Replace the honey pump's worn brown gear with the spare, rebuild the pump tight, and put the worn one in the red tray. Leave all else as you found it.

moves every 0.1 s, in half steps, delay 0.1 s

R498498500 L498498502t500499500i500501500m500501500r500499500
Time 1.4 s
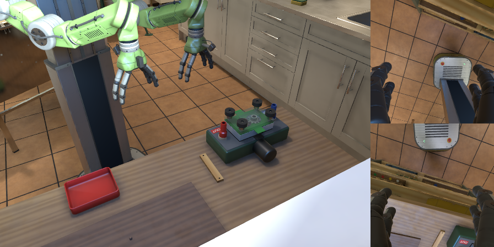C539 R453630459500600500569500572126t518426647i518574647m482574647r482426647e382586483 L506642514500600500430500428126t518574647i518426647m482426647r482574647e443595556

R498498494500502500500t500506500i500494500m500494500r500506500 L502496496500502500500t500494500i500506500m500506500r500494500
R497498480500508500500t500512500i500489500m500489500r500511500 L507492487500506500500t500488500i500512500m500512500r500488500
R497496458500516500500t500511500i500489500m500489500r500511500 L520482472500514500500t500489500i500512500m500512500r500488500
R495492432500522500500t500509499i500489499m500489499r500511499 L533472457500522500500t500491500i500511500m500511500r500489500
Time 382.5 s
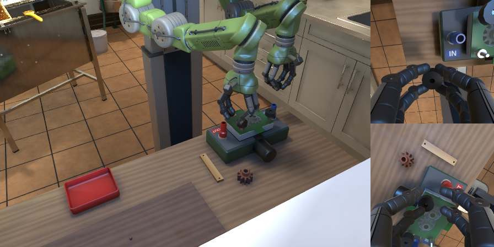C539 R535633418495600493415499552026t519478646i518521646m482521646r482479646e486585476 L572633468501600500405501469006t518511645i518489645m482488646r482512645e549593537

R509498405486468505500 L418486454500512502500i502510496m502510496r502490496
R510508413486470503500 L440492468500510502500i502510496m502510496r502490496
R509520427488474501500 L463496483500506500500i502510496m502510496r502490496
R506534451492482501500 L481498493i502510496m502510496r502490496
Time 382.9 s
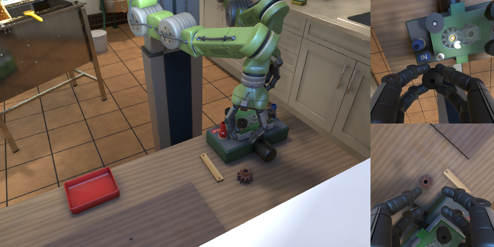C539 R537635398494598484405499531030t519477647i518523647m482523646r482477646e492583466 L557630459501600500403501477006t518511645i518489645m482488646r482512645e548590532

R504542472494490500500 L494498498498500502500i502510496m502510496r502490496
R501542488 Li502510496m502510496r502490496
R500540500 Li502510496m502510496r502490496
R500538502 Li502510496m502510496r502490496
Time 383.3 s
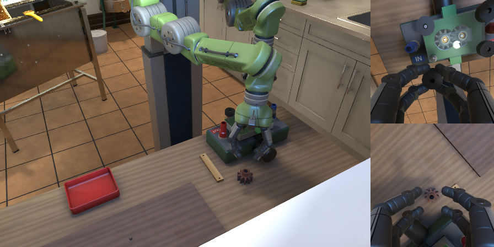C539 R538643392494598481403499525030t519477647i518523647m482523646r482477646e493586464 L556630458500600500403500478006t518511645i518489645m482488646r482512645e547590532

R498538502 Li502510496m502510496r502490496
R498532502 Li502510496m502510496r502490496
R498524502 Li502510496m502510496r502490496
R500512502 Li502510496m502510496r502490496
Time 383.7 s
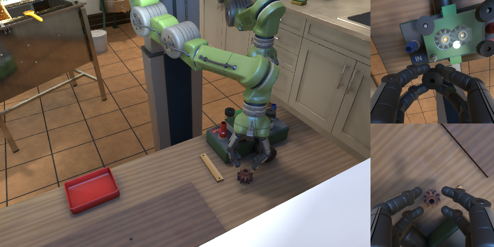C539 R538651392494598480403499525030t519477647i518523647m482523646r482477646e493589464 L556630458500600500403500478006t518511645i518489645m482488646r482512645e547590532

Li502510496m502510496r502490496
Li502510496m502510496r502490496
Li502510496m502510496r502490496
Li502510496m502510496r502490496
Li502510496m502510496r502490496
L500502496i502510496m502510496r502490496
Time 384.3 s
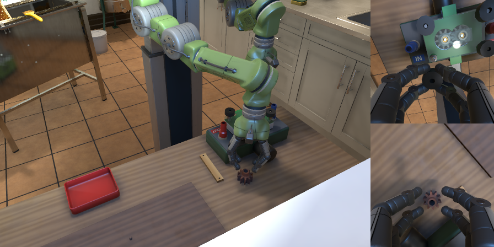C539 R538652392495598480403500525030t519477647i518523647m482523646r482477646e493589464 L556630458500600500403500478006t518511645i518489645m482488646r482512645e547590532

L501510486500496500500i502510496m502510496r502490496
L501520482500492500500i502510496m502510496r502490496
L501528482500492500500i502510496m502510496r502490496
L501530488i502510496m502510496r502490496
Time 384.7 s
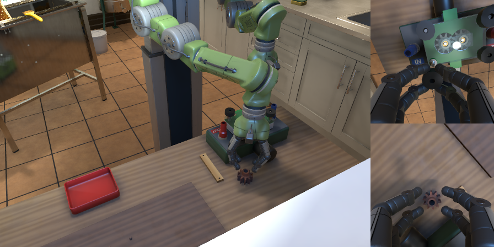C539 R538652392495598480403500525030t519477647i518523647m482523646r482477646e493589464 L556633455500600500403500474006t518511645i518489645m482488646r482512645e548592528

L500526496i502510496m502510496r502490496
L498518502i502510496m502510496r502490496
Li502510496m502510496r502490496
Li502510496m502510496r502490496
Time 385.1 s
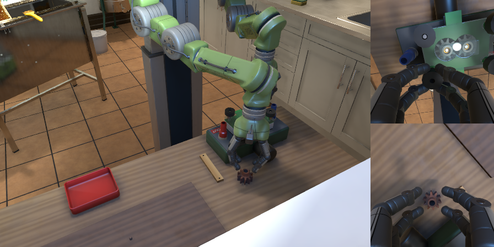C539 R538652392495598480403500525030t519477647i518523647m482523646r482477646e492589464 L556638453500600500404500473006t518511645i518489645m482488646r482512645e548595528

Li502510496m502510496r502490496
Li502510496m502510496r502490496
L500500502i502510496m502510496r502490496
L500504502500502500500i502510496m502510496r502490496
L498506502500506500500i502510496m502510496r502490496
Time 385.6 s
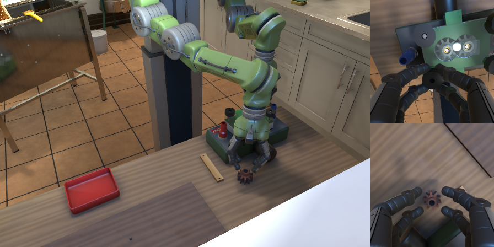C539 R538652392495598480403500525030t519477647i518523647m482523646r482477646e493589464 L556639454500600500404500473006t518511645i518489645m482488646r482512645e548595528

L498506502500512498500i502510496m502510496r502490496e500498498
Re500502500 L498506502500524498500i502510496m502510496r502490496
L498502502500542500500i502510496m502510496r502490496
L500500502500564500500i502510496m502510496r502490496
